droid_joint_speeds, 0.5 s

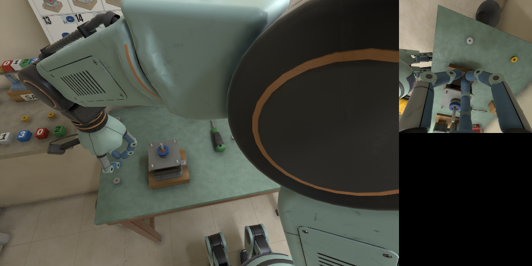R joints -49 15 93 -10 65 65, 324 355 138, 0 -1 -100, 98 -21 0, 8, tips 0 -17 143, 8 4 141, -8 5 141. Torso joints 150. Base. Camera 54 195 571, 57 -12 -81, -20 -98 0

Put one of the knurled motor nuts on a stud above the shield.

[-0.05, 0.16, -0.02, -0.01, -0.13, 0.05, 0.80, 0.000, -0.028, 0.013, 0.038, 0.022, 0.021, -0.036, 0.022, 0.021, 0.000, 0.000, 0.000, 0.000]
